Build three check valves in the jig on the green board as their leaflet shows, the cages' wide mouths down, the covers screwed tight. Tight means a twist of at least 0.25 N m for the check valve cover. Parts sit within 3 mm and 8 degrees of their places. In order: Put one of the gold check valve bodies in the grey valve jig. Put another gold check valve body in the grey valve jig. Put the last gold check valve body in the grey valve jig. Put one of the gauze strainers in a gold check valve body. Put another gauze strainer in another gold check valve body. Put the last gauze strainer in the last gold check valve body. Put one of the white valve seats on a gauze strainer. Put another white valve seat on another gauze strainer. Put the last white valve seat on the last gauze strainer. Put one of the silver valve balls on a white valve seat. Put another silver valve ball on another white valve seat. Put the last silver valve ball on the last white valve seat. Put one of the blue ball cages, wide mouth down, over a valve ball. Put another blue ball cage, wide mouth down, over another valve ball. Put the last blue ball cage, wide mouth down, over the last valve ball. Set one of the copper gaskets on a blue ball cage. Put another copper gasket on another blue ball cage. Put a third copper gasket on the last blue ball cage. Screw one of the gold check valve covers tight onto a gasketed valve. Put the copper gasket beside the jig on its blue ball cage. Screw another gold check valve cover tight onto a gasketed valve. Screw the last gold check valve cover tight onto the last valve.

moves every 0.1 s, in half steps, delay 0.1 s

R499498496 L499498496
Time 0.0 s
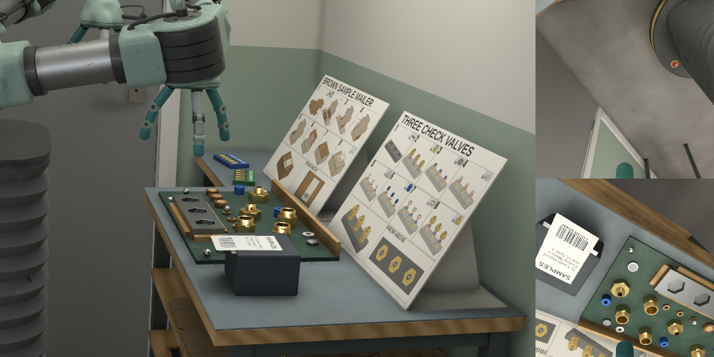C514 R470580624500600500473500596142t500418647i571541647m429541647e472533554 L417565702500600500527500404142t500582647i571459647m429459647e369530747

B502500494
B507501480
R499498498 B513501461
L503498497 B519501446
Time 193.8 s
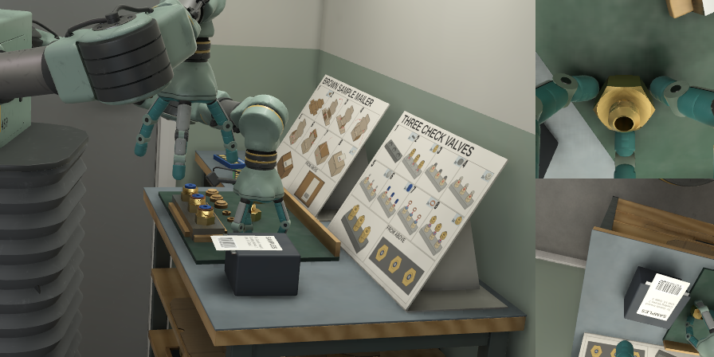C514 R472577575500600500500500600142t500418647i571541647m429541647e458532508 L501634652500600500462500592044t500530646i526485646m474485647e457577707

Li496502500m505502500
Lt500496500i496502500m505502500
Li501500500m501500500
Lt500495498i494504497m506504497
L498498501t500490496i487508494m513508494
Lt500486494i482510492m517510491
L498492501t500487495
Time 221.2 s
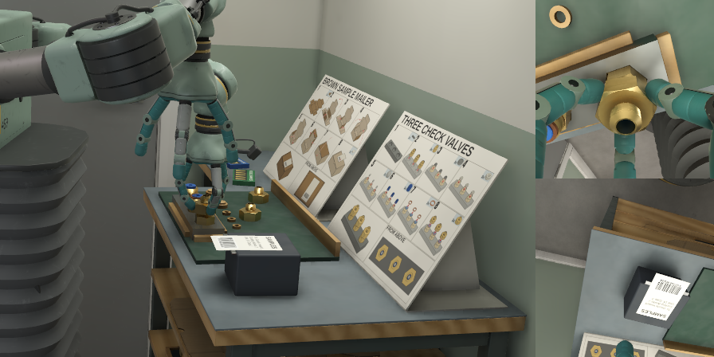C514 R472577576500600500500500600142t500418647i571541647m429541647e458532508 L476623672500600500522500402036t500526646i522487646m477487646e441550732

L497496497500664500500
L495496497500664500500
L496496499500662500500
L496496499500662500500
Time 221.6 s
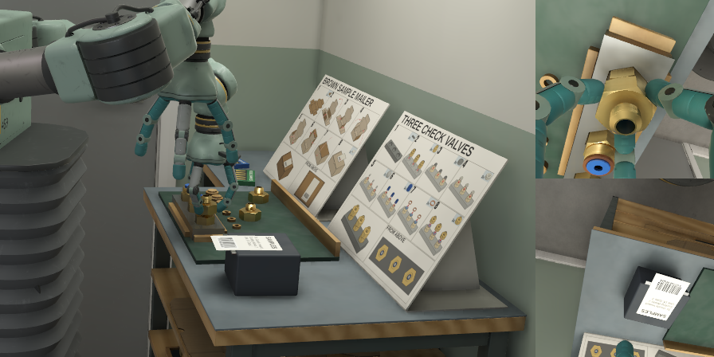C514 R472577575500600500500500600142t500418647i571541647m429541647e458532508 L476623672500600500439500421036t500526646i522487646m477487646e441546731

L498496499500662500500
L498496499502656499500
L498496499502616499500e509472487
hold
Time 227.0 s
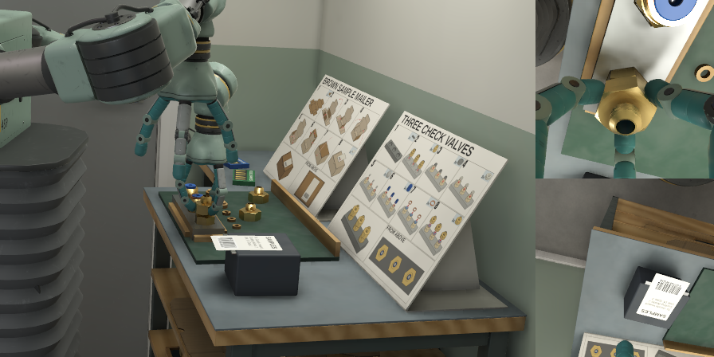C514 R472577576500600500500500600142t500418647i571541647m429541647e458532508 L476623672500600500558500581035t500526646i522488646m477487646e439564732

L498496499502648499500
L499496498502648499500
L499496496500648500500
L497496497500648500500
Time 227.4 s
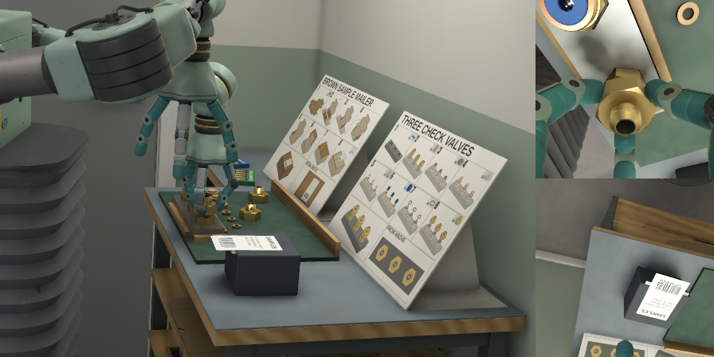C514 R472577575500600500500500600142t500418647i571541647m429541647e458532508 L476623673500600500599500516035t500526646i522488646m477487646e439559732

L497496497500648500500
Re501500502 L497496497500648500500e507464496
L497496497500648500500
L497496497500648500500
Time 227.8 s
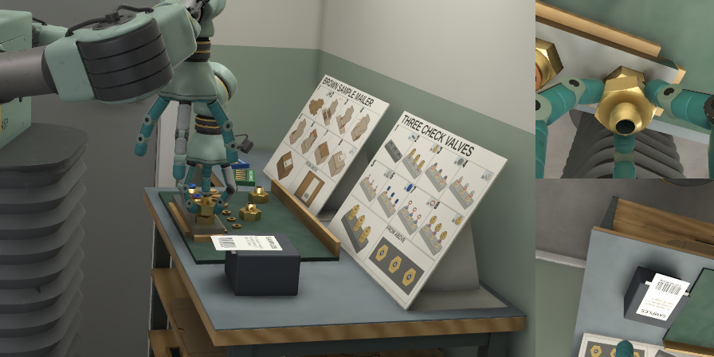C514 R472577576500600500500500600142t500418647i571541647m429541647e458532508 L476623673500600500581500441035t500526646i522488646m478487646e440554732

L497496497500648500500
L497496497500648500500
L497496497500646500500
L498496499500646500500
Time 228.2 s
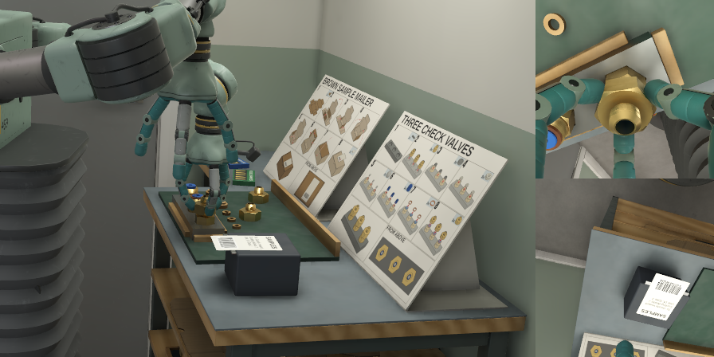C514 R472577575500600500500500600142t500418647i571541647m429541647e458532508 L476623672500600500515500401035t500526646i522488646m478486646e441550731

L496496499500648500500
L496496499500642500500
L496496499500616500500
L498496499500584500500
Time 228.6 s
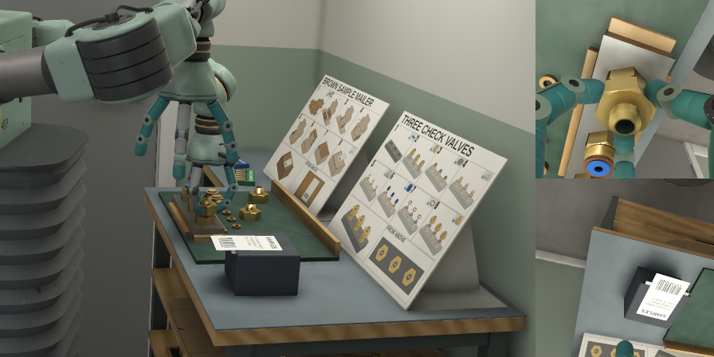C514 R472577575500600500500500600142t500418647i571541647m429541647e458532508 L476624672500600500443500418035t500525646i522487646m478486646e441546731

L498496499500558500500
L498496499500546500500
L496496499500540500500
L496496499500538500500
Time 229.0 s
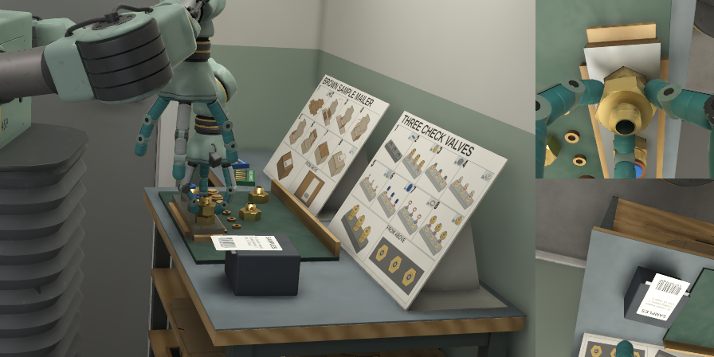C514 R472577575500600500500500600142t500418647i571541647m429541647e458532508 L476624672501600500422500438035t500526646i521487646m477487646e441545731

L496496499500538500500
L498496499501540502500
L498496499500540500500
L498496499500540500500
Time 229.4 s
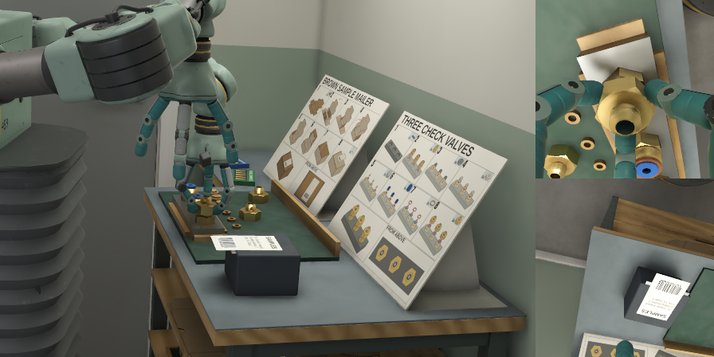C514 R472577575500600500500500600142t500418647i571541647m429541647e458532508 L476624672500600500411500455035t500526646i521486646m476488646e441544730

L496496499500540500500
L496496501500538500500i476518485m528512486
L496496501500532500500
L496496501500524500500
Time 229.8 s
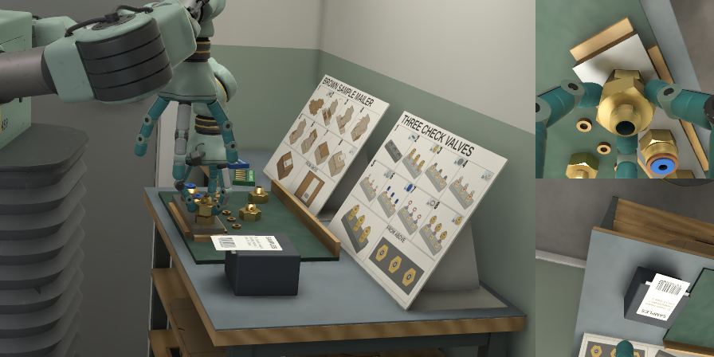C514 R472577575500600500500500600142t500418647i571541647m429541647e458532508 L476624672500600500404500474036t500526646i520485646m475489646e442543730

L496496501500520500500t500480491i477520485m530510485
L498496501502516499500
L498496501502516499500
L498496501500514500500i478521485m531509485
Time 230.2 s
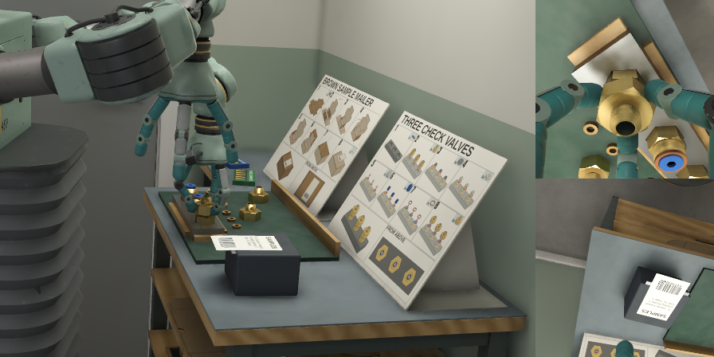C514 R472577575500600500500500600142t500418647i571541647m429541647e458532508 L476624672500600500402500482036t500526646i520485646m475489646e442542730

L498496501500516500500
L498496501500516500500i479522485m531508485
L498498501500498500500
hold
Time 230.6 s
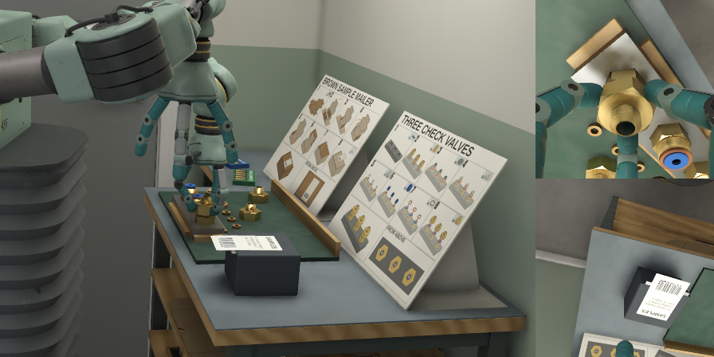C514 R472577575500600500500500600142t500418647i571541647m429541647e458532508 L476624672500600500401500488036t500526646i520485646m475489646e442542730

Li479523485m532507485
hold
hold
Lt500486494i484513491m520508491
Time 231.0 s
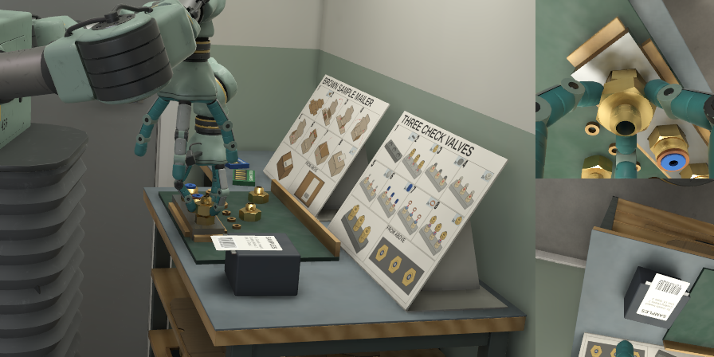C514 R472577575500600500500500600142t500418647i571541647m429541647e458532508 L476624672500600500401500483036t500526646i520486646m476488646e442542730

Lt500497499i496504499m505501499
Lt500501500i501500500m499500500
L498494499t500502500i502499500m499498500
L498482499t500503500i503499500m498498500
L498466501500498500500t500504500i505498500m497497500
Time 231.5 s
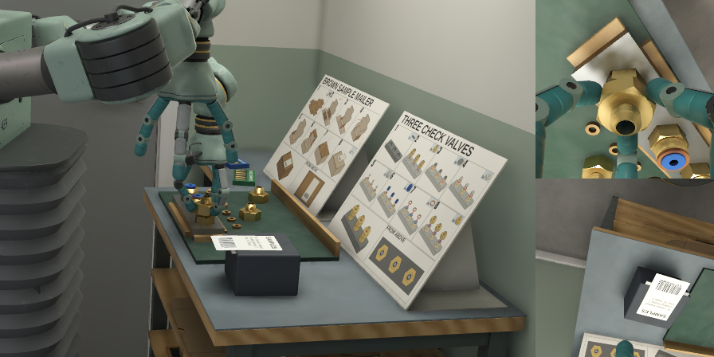C514 R472577575500600500500500600142t500418647i571541647m429541647e458532508 L476623672500600500401500484041t500528646i522484647m473487647e442542730

L497454505500486500500t500504500i506499500m497497500
L494452514500466500500m499498500
L491458526500438500500
L488468537500412500500
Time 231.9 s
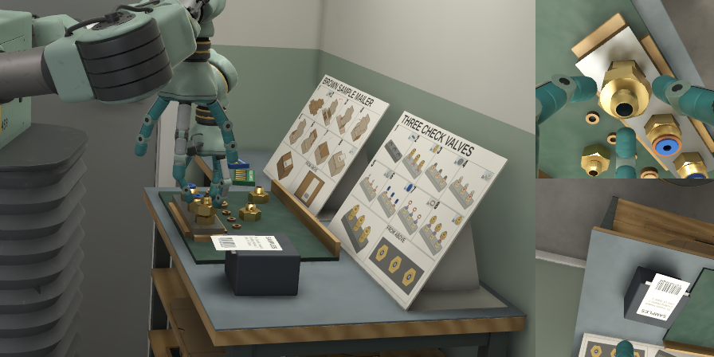C514 R472577575500600500500500600142t500418647i571541647m429541647e458532508 L476617673500600500403500475050t500533646i528483647m471484647e439539732

L488478545500392500500i500501500
L487484549500380500500
L488488551500376500500
L486490552500374500500
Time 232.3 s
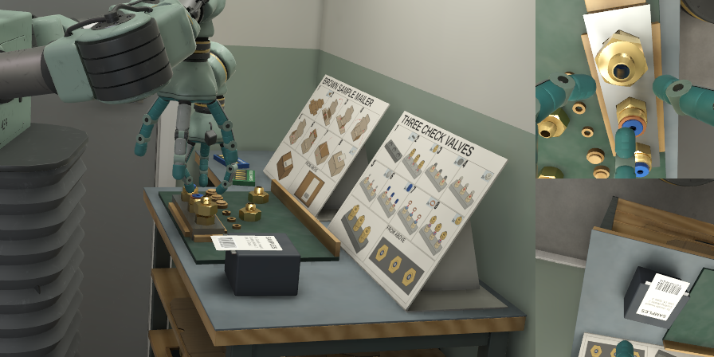C514 R472577575500600500500500600142t500418647i571541647m429541647e458532508 L474614680500600500432500427050t500533646i529483647m471484647e433541737

L486492552500374500500
L486494552500374500500
L486496552500374500500
L486496552502374499500
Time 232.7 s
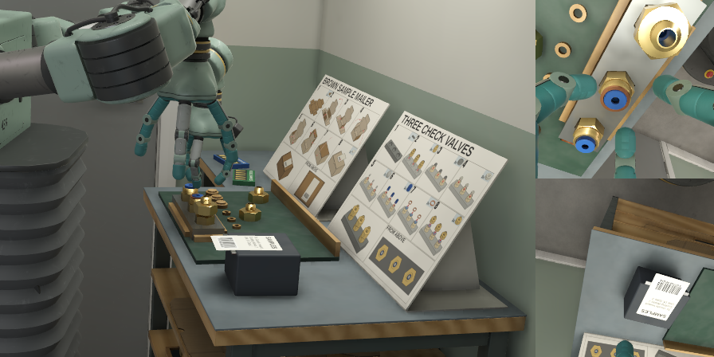C514 R472577575500600500500500600142t500418647i571541647m429541647e458532508 L472613688500600500493500400050t500533646i529484647m471484647e425544742

L486498552500372500500e460510522
L487498549500372500500e464510519
L488498551500372500500
L488498551500374500500
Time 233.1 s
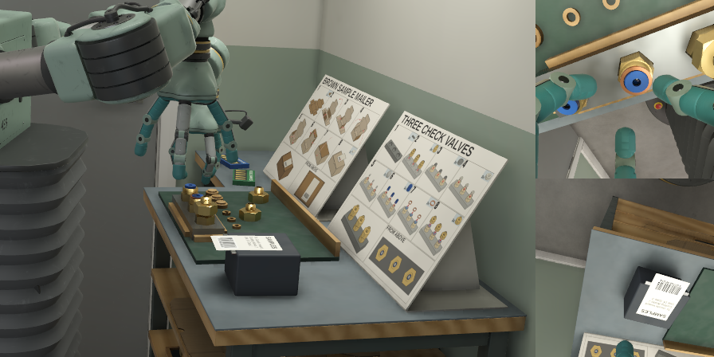C514 R472577575500600500500500600142t500418647i571541647m429541647e458532508 L470613697500600500557499418050t500533646i529484647m471484647e418546746

L486500552500374500500
L485502550500374500500
L485504550500374500500
L487502549500374500500
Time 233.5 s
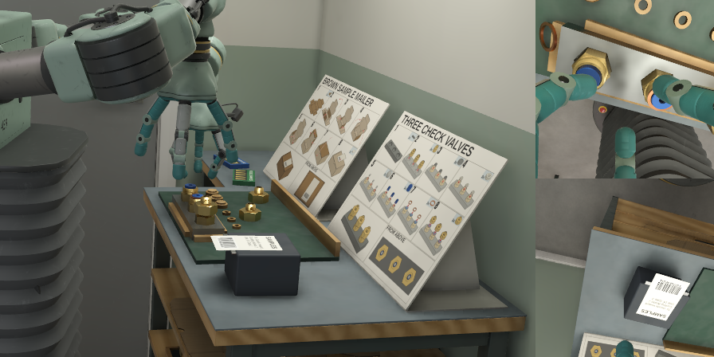C514 R472577576500600500500500600142t500418647i571541647m429541647e458532508 L468614705501600499596499472050t500533646i529484647m471484647e412549749

L486504552501374502500
L488504551501374502500
L486506552501374502500
L486508552502374499500
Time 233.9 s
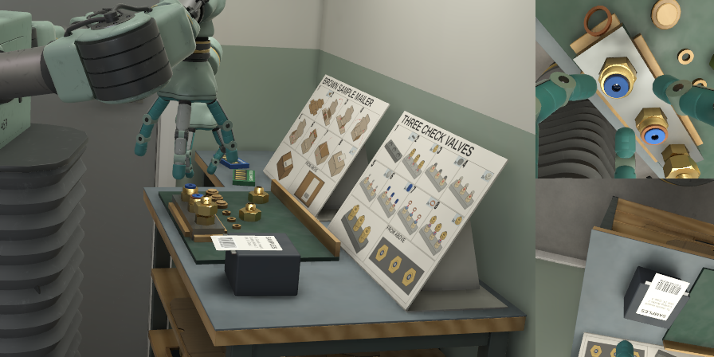C514 R472577576500600500500500600142t500418647i571541647m429541647e458532508 L467615713500600500592500539050t500533646i529484647m471484647e406551751

L486510552502374499500
L485512550502374499500
L487514549500372500500
L487518549500374500500e475504507
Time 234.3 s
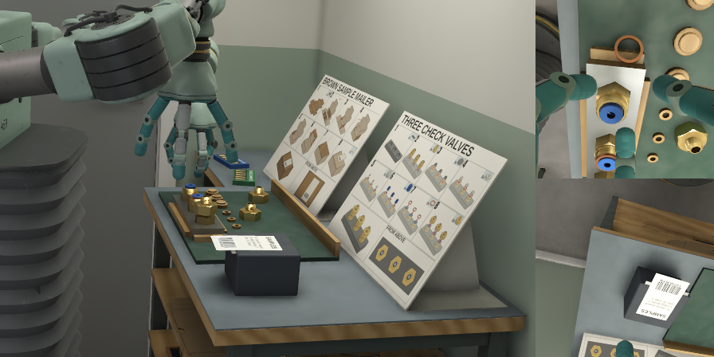C514 R472577576500600500500500600142t500418647i571541647m429541647e458532508 L465617721500600500547500588050t500533646i529484647m471484647e400553752

L488524547500382500500e479502506
L489530543500396500500e484504502
L492536529500426500500e492506502
L494538516500454500500e500508500
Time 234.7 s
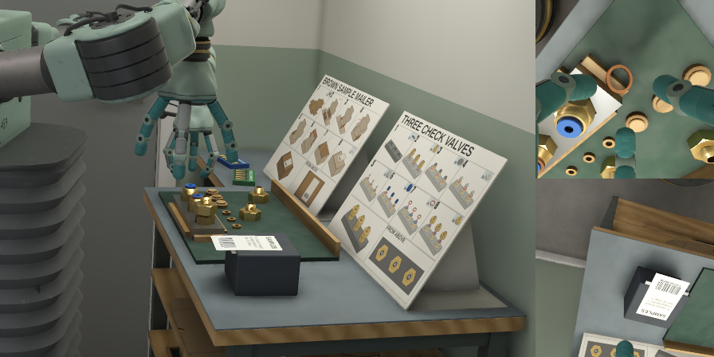C514 R472577576500600500500500600142t500418647i571541647m429541647e458532508 L463621729500600500487500599050t500533646i529484647m471484647e397553753

L495528505e504506499
Le506504498
L498504499
hold
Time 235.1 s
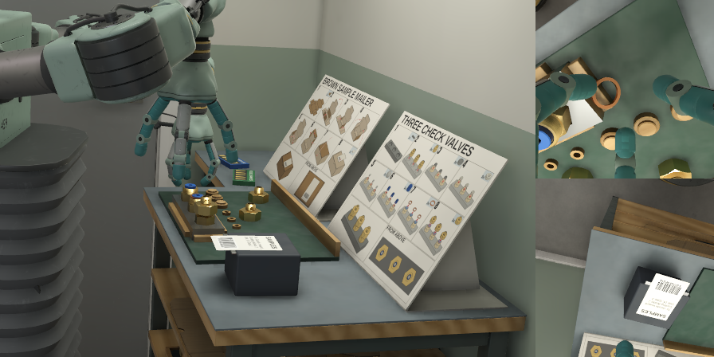C514 R472577575500600500500500600142t500418647i571541647m429541647e458532508 L463626730500600500473500596050t500533646i529484647m471484647e397554753

hold
hold
L498494501499506496500t500496500i496502500m504502500
L497494503496512493500t500497500i495503499m505502499
L497492503490522488500t500490497i487508495m513507495
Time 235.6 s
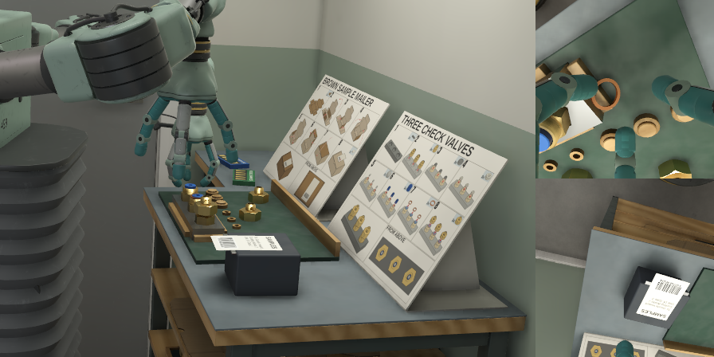C514 R472577575500600500500500600142t500418647i571541647m429541647e458532508 L463626731501600499475501597044t500530646i526485647m474485647e396554753

L495494504483530484500t500497500i496502499m504502499
L496496501477542477500t500492497i490506496m510506496
L496498501471550473500t500504502i506497503m495497503
L498502499468560469500
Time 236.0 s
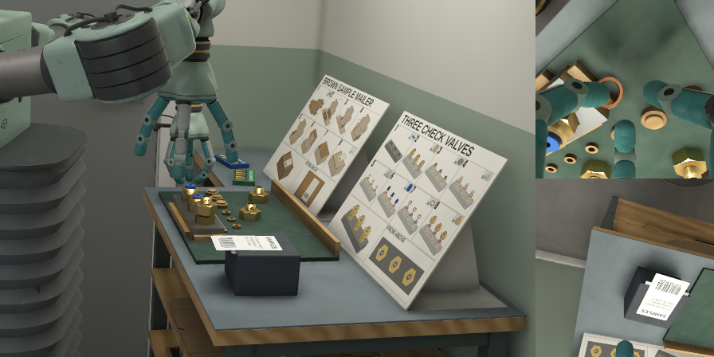C514 R472577576500600500500500600142t500418647i571541647m429541647e458532508 L463626731510599487495513599027t500524645i518490644m482490644e389554754

L499504498467564466500t500505502
L499506498465566464500i503498501
L501508498465566464500
L501508498465564464500
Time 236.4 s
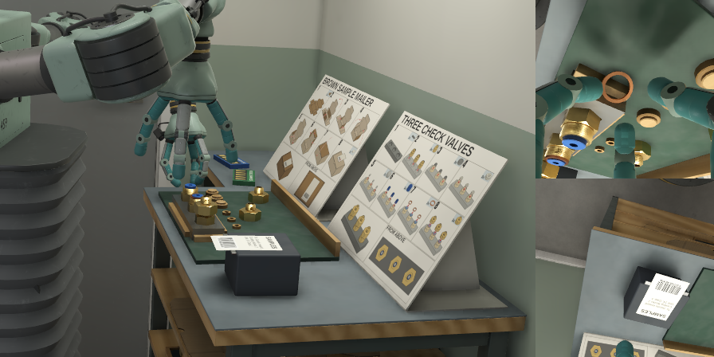C514 R472577576500600500500500600142t500418647i571541647m429541647e458532508 L463627730518592465532528590041t500529647i525486647m476486647e384554754

L503510495467562466500
L504510493470556469500
L504510491476548474500
L503510489481538478500
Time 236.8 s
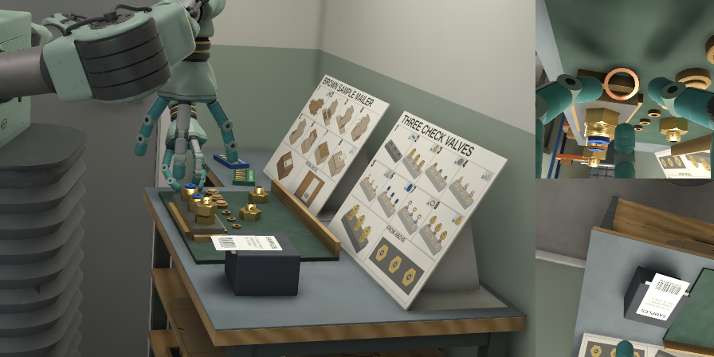C514 R472577576500600500500500600142t500418647i571541647m429541647e458532508 L464629729518581444563534570041t500529647i525486647m475486647e387555754

L501508489487528485500
hold
L499500496496508495500
hold
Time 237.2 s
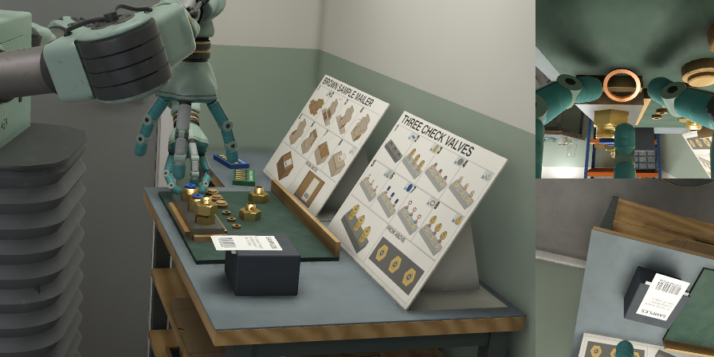C514 R472577575500600500500500600142t500418647i571541647m429541647e458532508 L464630728516576438573533560041t500529647i525486647m475486647e390556754

L498498499
hold
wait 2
L498500494
L497502490
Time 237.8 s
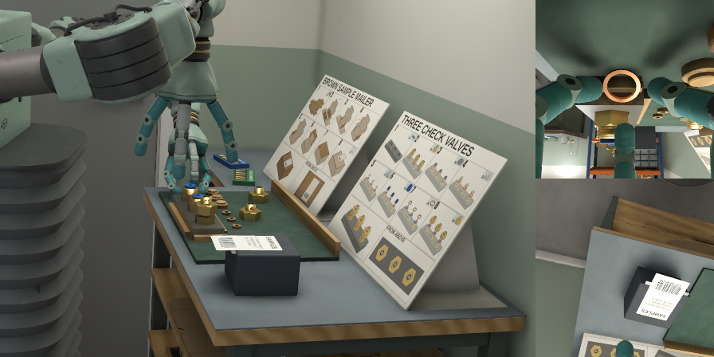C514 R472577575500600500500500600142t500418647i571541647m429541647e458532508 L464630728517576437573533559041t500529647i525486647m475486647e390556754

L498506486
L498508486
L499508488
L499508488
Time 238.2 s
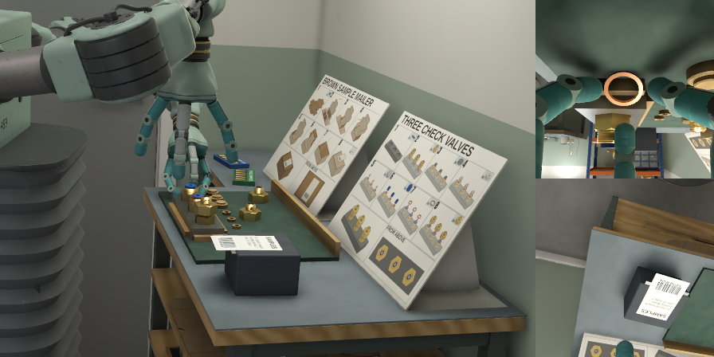C514 R472577575500600500500500600142t500418647i571541647m429541647e458532508 L464632726517576437573533559041t500529647i525486647m475486647e391557754

L499506490
L500504492
hold
hold
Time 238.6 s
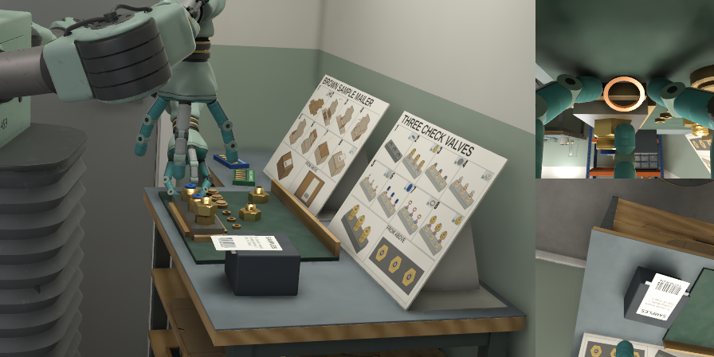C514 R472577576500600500499500600142t500418647i571541647m429541647e458532508 L464633725517576437573533560040t500528646i525486647m475486647e391557753

hold
Li498501499m502501499
Lt500496499i494503498m506503498
Li493503498m506504498
hold
L499498496t500497499i494502498m503502499
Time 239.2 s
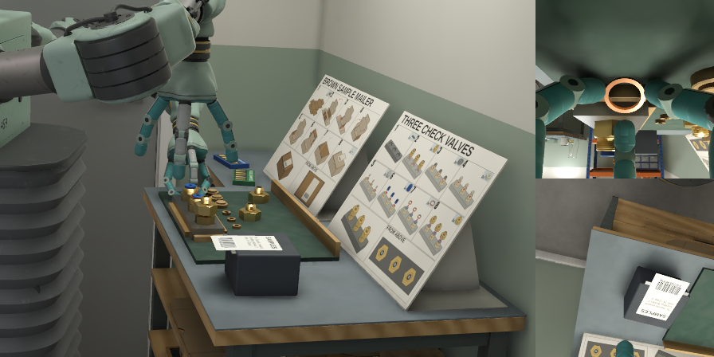C514 R472577576500600500500500600142t500418647i571541647m429541647e458532508 L464633725517576437573533559032t500525646i522488646m481489645e391557753

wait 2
Lt500498500
L499496496
L499492498i495503499
L498488499m501500500
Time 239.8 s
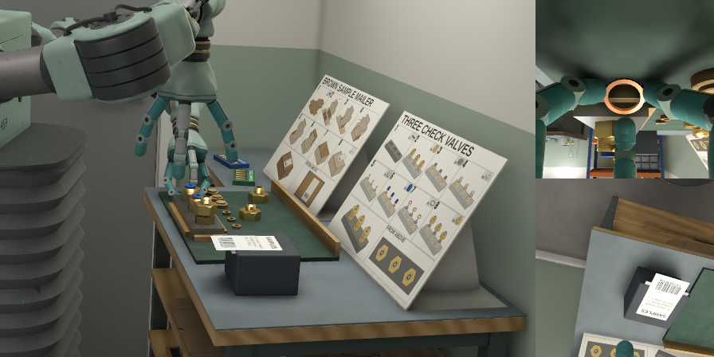C514 R472577576500600500500500600142t500418647i571541647m429541647e458532508 L464633725516576437573533559030t500524646i522488646m482490644e391557753

L498484501
L499480502i496502499m500500501
L499478502i497500500
L499480502t500499500i498500500
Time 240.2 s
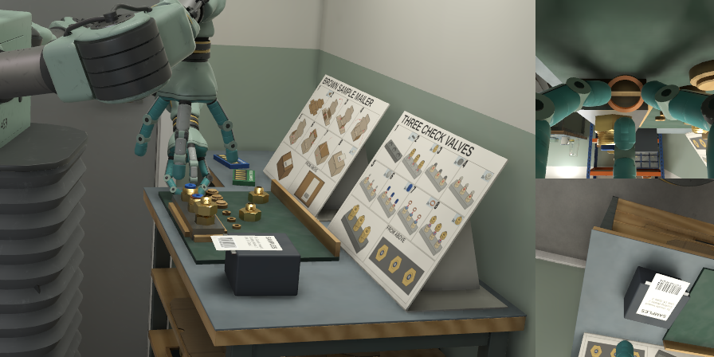C514 R472577575500600500500500600142t500418647i571541647m429541647e458532508 L464631725516576437573533559027t500523646i518490645m482490645e390556754

L496482501t500501501i503498501m497498501
L498486501i503498501
L498490499
hold
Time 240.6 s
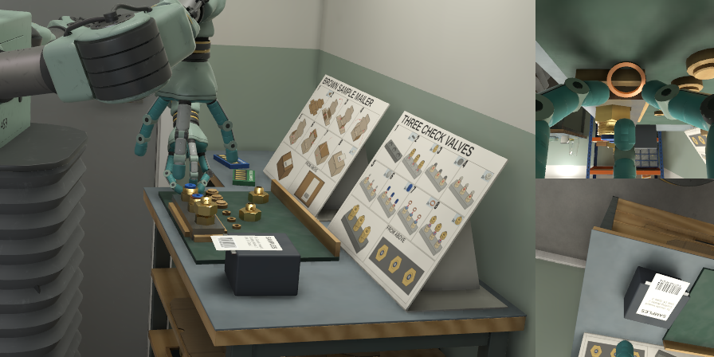C514 R472577575500600500500500600142t500418647i571541647m429541647e458532508 L464629726517576437573533559031t500524646i520488646m480488646e390556754

hold
L495498497
L488498495
L481500493
L477500492
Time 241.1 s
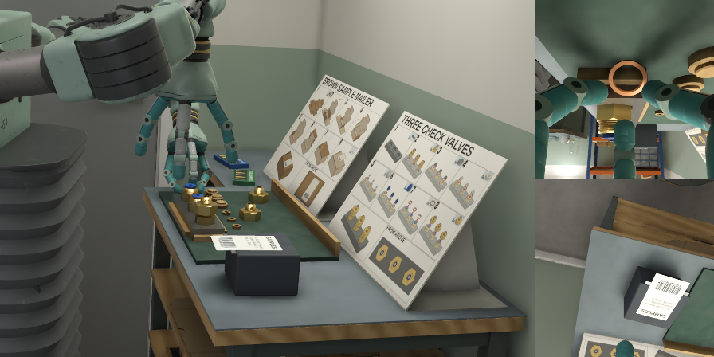C514 R472577576500600500500500600142t500418647i571541647m429541647e458532508 L463629725517576437573533559031t500524646i520488646m480488646e389556754

L476504490
L481506491
L485510492
L492510494
